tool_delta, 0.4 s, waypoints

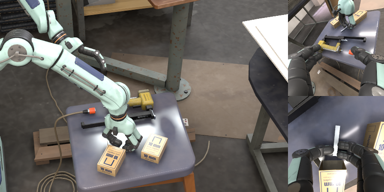R -26 1368 1190, 10 99 7, 93 -7 -36, 7, tips 0 -17 158, 15 13 160, -15 13 160. L -163 1223 1430, 66 58 -48, -73 34 -60, 91, tips 0 58 177, 15 -56 178, -15 -56 178. Camera 1852, 3 68 73, 100 -4 0

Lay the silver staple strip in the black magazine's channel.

R501501497500500500497t500502500i500499499m500498499 L500500500500500500501t500500500i500500500m500499500
